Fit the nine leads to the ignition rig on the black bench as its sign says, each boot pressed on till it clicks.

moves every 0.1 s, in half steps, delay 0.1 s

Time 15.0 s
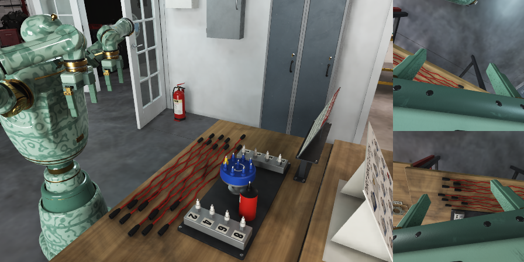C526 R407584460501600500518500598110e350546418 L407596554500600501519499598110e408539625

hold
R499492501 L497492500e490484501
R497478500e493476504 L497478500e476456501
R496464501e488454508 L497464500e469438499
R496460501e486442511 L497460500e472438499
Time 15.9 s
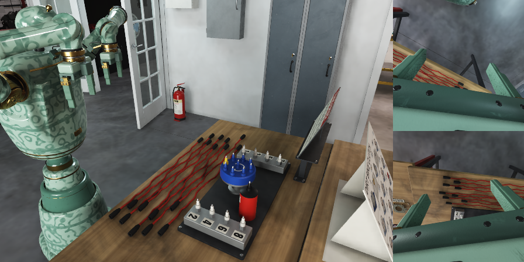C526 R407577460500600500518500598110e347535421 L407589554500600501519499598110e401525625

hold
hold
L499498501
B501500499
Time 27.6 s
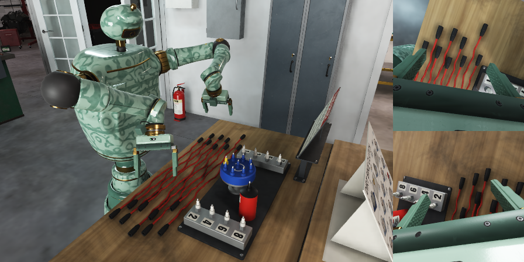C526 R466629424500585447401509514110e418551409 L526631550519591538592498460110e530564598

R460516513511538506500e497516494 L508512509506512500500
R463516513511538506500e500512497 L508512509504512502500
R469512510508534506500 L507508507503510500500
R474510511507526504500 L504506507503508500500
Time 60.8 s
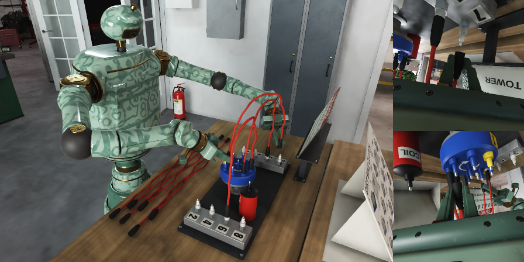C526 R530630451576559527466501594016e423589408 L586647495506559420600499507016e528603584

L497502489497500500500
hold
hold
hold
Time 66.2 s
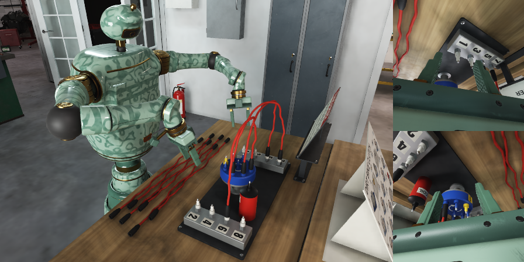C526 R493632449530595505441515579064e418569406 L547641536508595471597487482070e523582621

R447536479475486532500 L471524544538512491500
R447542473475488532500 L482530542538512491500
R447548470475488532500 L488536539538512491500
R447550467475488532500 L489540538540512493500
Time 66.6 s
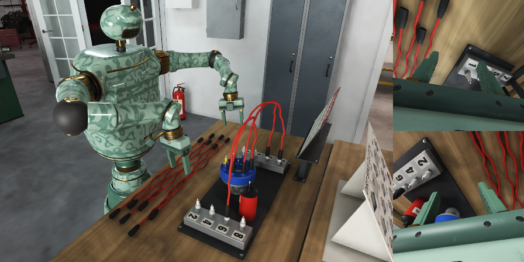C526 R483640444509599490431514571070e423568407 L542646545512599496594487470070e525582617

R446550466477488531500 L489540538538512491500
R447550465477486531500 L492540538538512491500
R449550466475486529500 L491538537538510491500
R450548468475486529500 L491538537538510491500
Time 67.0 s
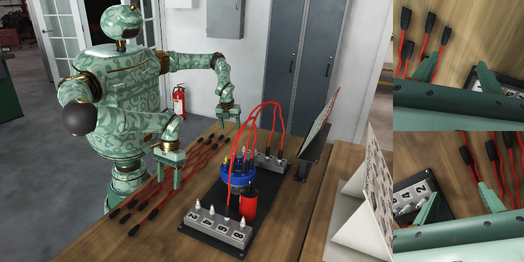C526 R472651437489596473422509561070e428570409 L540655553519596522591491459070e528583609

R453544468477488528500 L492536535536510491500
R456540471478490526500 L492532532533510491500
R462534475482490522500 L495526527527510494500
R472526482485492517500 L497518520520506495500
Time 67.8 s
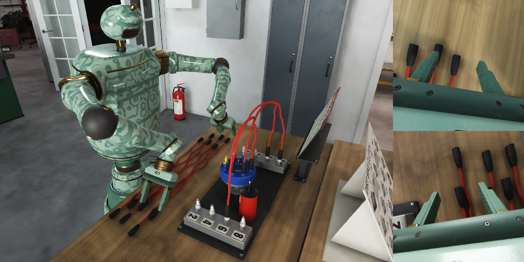C526 R460663428470582451414500551070e435576413 L538664562530582549585499448070e530587599

hold
hold
R504516499500494500460e499522499 L499518501500500500460
R509534497500488500460e494544497 L499536501500500500460
R507542496500490500469e494548500 L499544501500500500460
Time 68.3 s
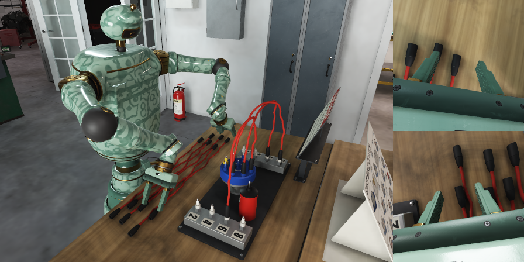C526 R460667428472582450412499548030e435580413 L538668562530582549586500448036e530589599

R504536496 L500534500500500500500
R506522497499498499500 L499520501
R510506496 L499508501
R513498493
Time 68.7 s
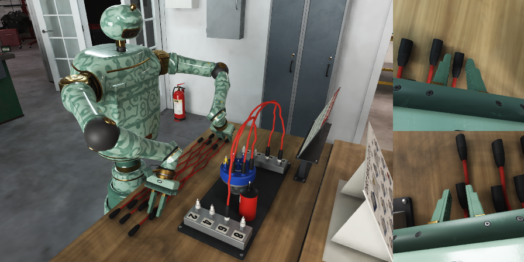C526 R462672427473582449411500546027e435585414 L538673562530582549586500448027e529592598

R511498495
R507502496
R504504499 L500500500
R500510500 L500508500
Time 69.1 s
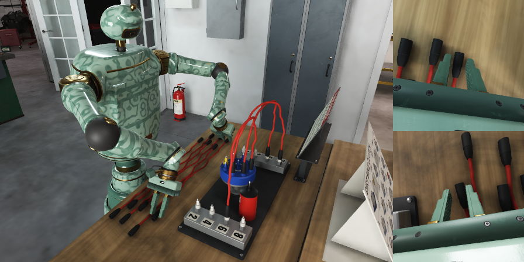C526 R464672426473582449411500546027e435585414 L538673562530582549586500448027e529592598

R499514501 L500516500
R499514501 L500516500
R500508500 L499510501
R500506500
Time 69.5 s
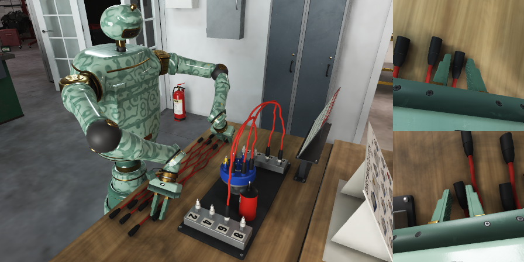C526 R464674427474582449411500546027e436587414 L538675562530582549586500448027e529594597

L500506500
R500506500501500501473 L500506500500500500473
hold
hold
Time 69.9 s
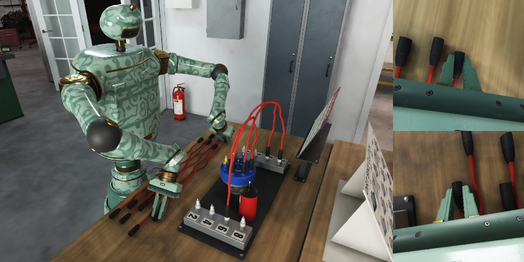C526 R464674427474582449411500546016e436587415 L538675563530582549586500448016e529594597

hold
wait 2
R501482504503500500500 L502482493
R505456511503502497500 L497456489497500500500
R514432520503508492500 L495434486490496501500
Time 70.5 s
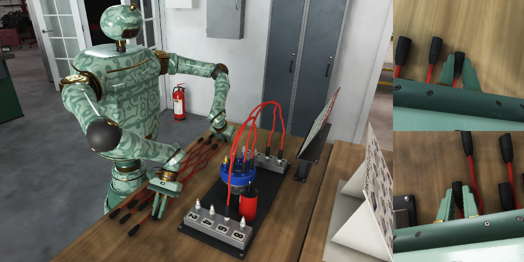C526 R465670427474582450411500546016e436584414 L538671561530582549586500448016e530591598

R518426527503514483500 L496430484484494504500
R523440527508518476500 L503446486477492505500
R523460525509522472500 L509468489473490506500
R523472522509524469500 L510476490470490506500
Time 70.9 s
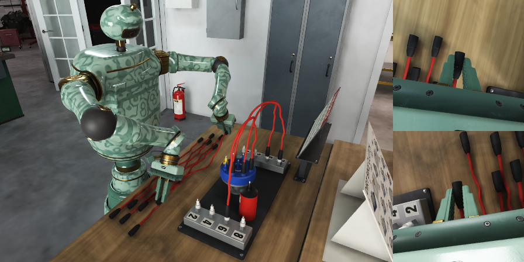C526 R469658433482588456419511557016e434575412 L538660558525589537588495454016e529585605

R525472523508524468500 L510478490470490506500
R523472522509524469500 L512478492470490506500
R526472522509522469500 L512478492469490505500
R525474520509522469500 L512478492470490503500
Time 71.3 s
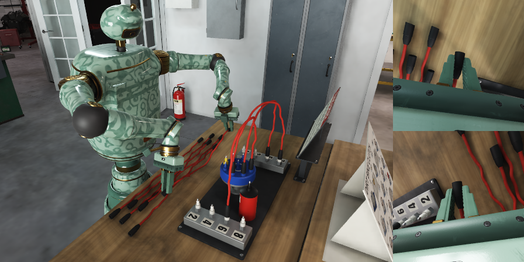C526 R474652437495593464433524571016e430572410 L541656556519596519592490462016e526584615

R526472522509524469500 L510478490472490505500
R525470520509524469500 L510476490470490506500
R525470520508522470500 L512476492470490506500
R525470520508522470500 L512476492470490506500
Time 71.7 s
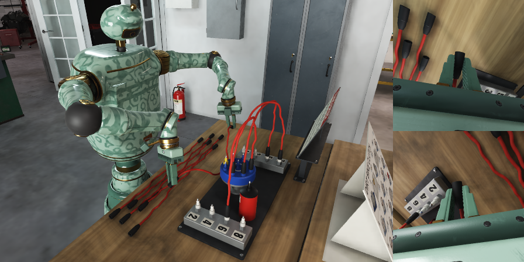C526 R480646441510595470453532582016e427570409 L543651554514599500595486472016e521583624

R525470520509522469500 L513476490470490506500
R526470519508524468500 L512476489470490506500
R525470520508524468500 L510476490470490506500
R526468522509522469500 L512474492472490505500
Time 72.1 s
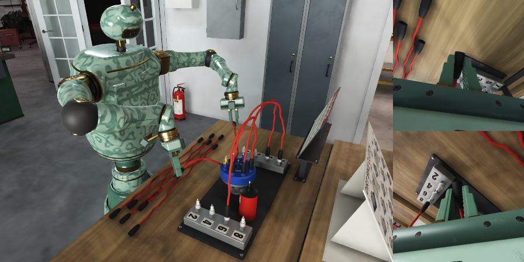C526 R485640446526592472475535590016e425569408 L546646552511597480597486482016e517582631

R525468520509522469500 L512474492470490503500
R525468518509522469500 L512474489469490505500
R528470518508522468500 L512474489470490506500
R535470522506524469500 L516476485470490506500
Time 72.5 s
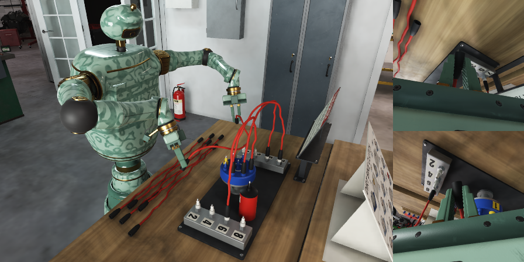C526 R490634449542587473497531595016e425568408 L548641550509591461599487492016e512581636

R547472527508524470500 L516480476470490506500
R567476533509522469500 L521488464472490505500
R584482539509522469500 L524496450472490505500
R598486542506520472500 L524504436474492505500
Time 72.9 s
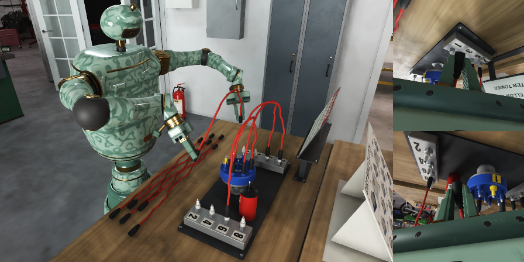C526 R503629456555578470520523595016e436568414 L552639543509582443599490502016e513583636

R605490544505516476500 L523510431479492504500
R608496547505514479500 L523514428480492502500e529518458
R606496545505514479500 L523516428480492502500e529518456
R608498541505514479500 L523516426480494502500
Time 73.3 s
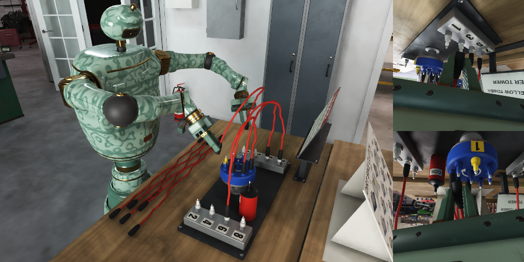C526 R526627465562570465534516593016e451572426 L558642528511573432599494509016e519587628

R607500534506514478500 L522518424480494502500
R596506511508516476500 L519520421479492504500
R578514489506516475500e526530539 L515520425479492504500
R556514477503514480500 L509516439482494504500
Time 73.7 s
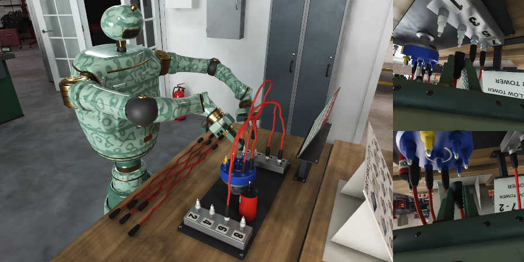C526 R546629469568562461547504588016e460579438 L562646513512562423599498514016e523594617

R536510480503510486500 L504510458486494502500
R516506488502504493500 L502504479
hold
hold
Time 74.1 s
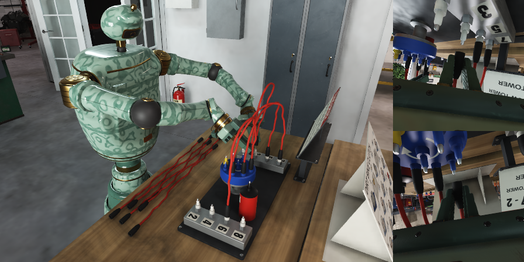C526 R551630466570558459550500586016e461581440 L563647507514558419599500517016e524597613

hold
R500500500
hold
hold
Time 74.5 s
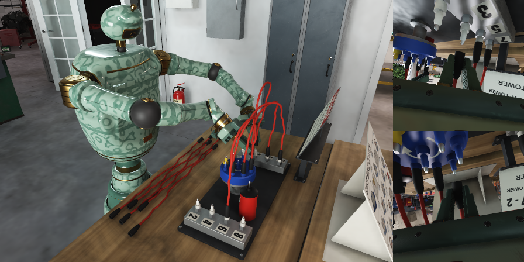C526 R551631466570558459550500586016e461581440 L563648507514558419599500517016e524597613

hold
hold
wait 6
R500506500 L499506499
R500512500 L499514499
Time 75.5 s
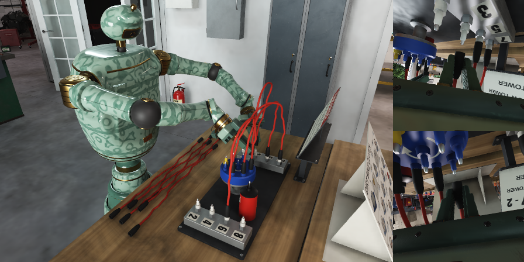C526 R551631466570558459550500586016e461582440 L563648507514558419599500517016e524597613

R500518500 L500518500
R500520500 L500520500
R500522500 L497522500
R497522500 L497524500
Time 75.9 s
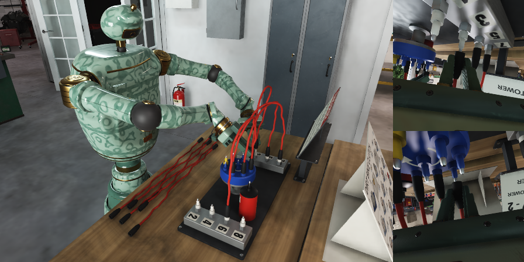C526 R551635466570558459550500586016e461584440 L563652507513558419599500517016e524600612

R497526500 L500524500501500499500
R499528501501500501500 L500526500503500500500
R500530500503500506500 L500530500506500500500
R501534501 L500536497
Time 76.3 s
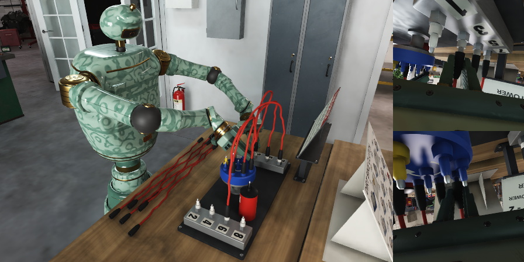C526 R551639466570558458551500586016e461587441 L563656507514558420599499517016e523602611

R500538500504500507500e503510506 L499538499507500502500
R501544501e501510507 L500546497
R503542500 L500548497510502505500
L500538497
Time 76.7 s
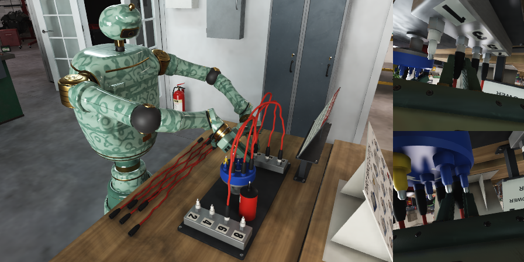C526 R551640466571557458551501586016e462587442 L563657507515557420598499517016e523603610

R501524501504500507500 L499524499506502503500
R501508501503500503500 L500510500503502503500
R500500500 L500500500501502501500
R500494500501500501500 L499494499500502500500
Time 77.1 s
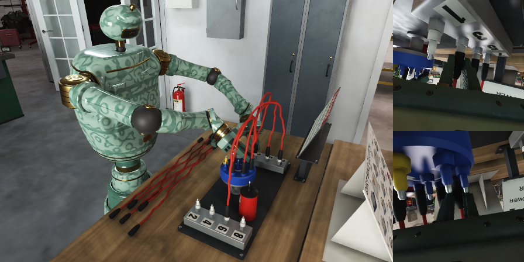C526 R551640466570557458551500586016e461587441 L563657507514557419599500517016e523603611

R500492500 L499492499
hold
hold
hold
R500492500500500497510 L500492500499500501510
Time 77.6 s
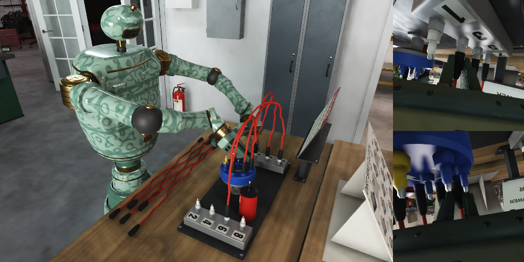C526 R551640466570558458551501586016e461587441 L563657507514558419599500516016e523602611

R500492500500500497508 L500492500499500501508
hold
R499500501
R490494507 L497496511
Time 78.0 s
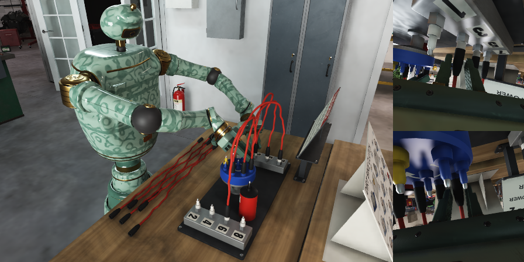C526 R551639466571557458551500586024e461587441 L563656507513557419599500516024e523602611

R473480518 L494482531
R450468523498498504500e492476480 L487468551503500497500
R433464522497494508500e487466471 L480462563509502497500
R428472508494488517500 L474464557517506498500
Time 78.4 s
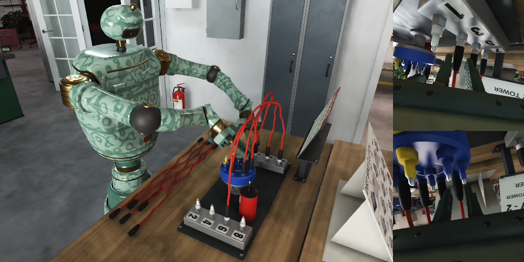C526 R544635469570558459550501587024e460583437 L562652514514558420599499517024e521597620

R429482492494482525500 L472474540524510496500
R431492480494478531500 L472482529528512495500
R434496474492476532500 L471486525530510497500e504464507
R434496474491476534500 L472484526531510495500
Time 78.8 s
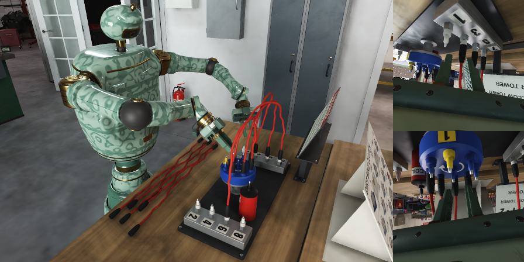C526 R530631467565568465536513592024e453576428 L556646522511571430599494510024e520589624

R434496477491478534500 L472484526531510495500
R431496477493478534500 L474484528531510495500
R431496474493478534500 L472482529531510495500
R431496474492476532500 L472482526530512494500
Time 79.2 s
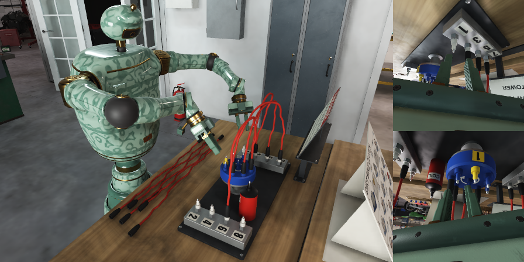C526 R516631462553579470516525595024e445570420 L551643528510584446599489501024e521584624

R431498474491476534500 L472484526530510497500
R433500473491478534500 L472490526530510497500
R434506469491478534500 L473494523531510495500
R433512464492476532540 L473502520531510495540
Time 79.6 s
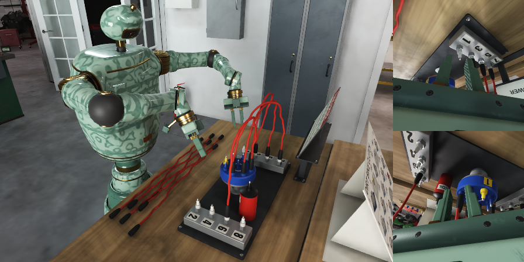C526 R503630457539588472494532594024e437566415 L546640534510593464599486491024e523580622

R433518461493476534540 L471508519531510495540
R435524457493478534534 L471514519531510495540
R438530454492478532500 L473522518531510495513
R439536453492478532500 L473528515528510495500
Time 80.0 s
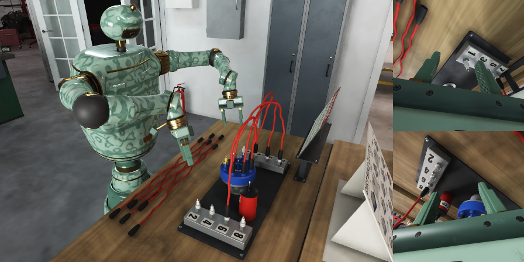C526 R489635448523593473470533590070e429567410 L540642538512598485597486481070e526579616

R439540450491476531500 L473530512528510495500
R439542447491476531500 L473530512531510495500
R439540447492478532500 L471532513531510495500
R439538447492478532500 L471532513531510495500
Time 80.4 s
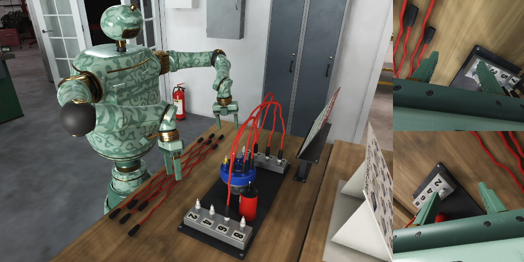C526 R477643438507595469449530580070e422571407 L535648540515599505595487471070e529579607

R439540447491478531500 L473532512530510494500
R439540447491478531500 L473530512530510494500
R439538447491478531500 L473530512530510497500
R439538447492476532500 L473530512530510497500
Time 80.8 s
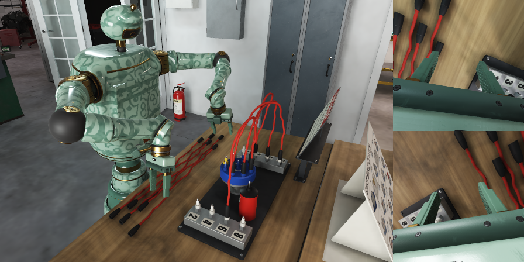C526 R464651427491592463431521569070e416575405 L529655543520595524592491462070e532579595

R442538448492476532500 L473530512530508494500
R445536450491478531500 L476528512528508495500
R447532453491480528500 L477524511526508495500
R457526461494484522500 L480520508521508496500
